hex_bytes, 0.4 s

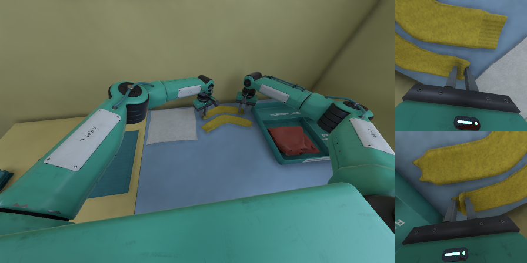R 275 573 607, -1 100 0, -95 -1 30, 21. L 32 572 574, 0 100 1, -83 0 -56, 20. Base. Head -8 52. Camera 587, 0 79 61, 100 0 0

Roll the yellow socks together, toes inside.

8068508007EE805801F327F87A08018098047FAF47800800800800800
